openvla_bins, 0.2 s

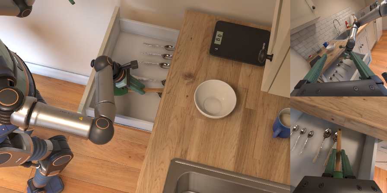R -13 -29 1868, 58 36 73, 3 89 -46, 16. L -225 -368 1711, 61 78 -16, -78 62 9, 80. Camera 1740, 0 -46 -89

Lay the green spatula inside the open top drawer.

136 146 143 127 151 143 1 128 128 128 128 128 128 255
